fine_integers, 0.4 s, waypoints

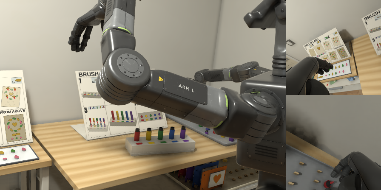R 628 -620 39, 0 0 -100, 86 -51 0, 14, tips 15 27 125, 15 68 125, 6 43 74, -10 40 66, -22 40 59. L 499 281 418, 0 0 -100, -100 0 0, 96, tips 15 12 123, 21 -106 124, 4 -106 125, -13 -107 122, -28 -104 102. Base. Camera -176 999 543, 55 -80 -25, -81 -58 8
62839,-62013,3896,-27301,-15495,-8,1382,1505,2677,12461,1528,6778,12522,600,4339,7429,-968,4043,6579,-2168,3959,5917,49905,28056,41784,22214,-22213,-41,9600,1505,1199,12309,2111,-10565,12424,396,-10619,12530,-1255,-10691,12154,-2815,-10436,10222,0,0,0

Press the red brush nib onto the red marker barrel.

62911,-62081,2326,-27318,-15499,-14,519,1510,3380,12463,1529,6364,12523,574,4355,7386,-968,4043,6585,-2154,3960,5926,49882,28049,41795,22208,-22209,-44,9600,1502,1196,12309,2112,-10565,12424,395,-10618,12530,-1257,-10691,12154,-2817,-10436,10223,8,3,0
